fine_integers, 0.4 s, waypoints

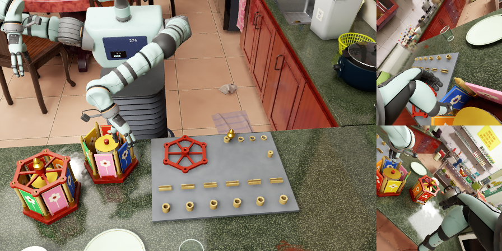R 387 -340 354, 0 0 -100, 100 0 0, 81, tips 13 -10 103, 18 89 104, 3 90 105. L 608 -4 157, -2 -9 -100, -53 -84 9, 40, tips 13 -14 104, 18 -66 105, 3 -66 105. Base. Camera 1476 159 1036, -73 6 -68, 8 100 0
38683,-34035,35369,22198,22225,-33,8060,1262,-1035,10330,1783,8898,10428,339,8962,10529,60786,-363,15653,29308,-8487,20,3951,1268,-1362,10428,1771,-6580,10528,344,-6565,10517,0,0,0

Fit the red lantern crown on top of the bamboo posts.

38663,-34037,35375,22193,22219,-23,8060,1258,-1031,10331,1785,8896,10429,337,8961,10529,59800,3343,20196,29026,-9780,68,5202,1295,-730,10409,1754,-7157,10508,348,-7191,10506,-11,-2,-2
